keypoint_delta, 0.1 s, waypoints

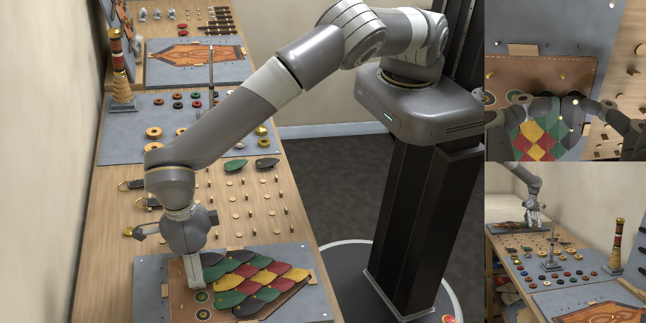R -81 831 775, 14 98 13, -15 -11 98, 37, tips 0 -30 154, 30 125 157, 0 31 161, -30 124 157. Base. Camera 861, 1 59 81, 100 -2 0

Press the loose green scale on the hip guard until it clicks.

R501522502499500498497498508t500496504i500500501m500500500r500500500 B500500500
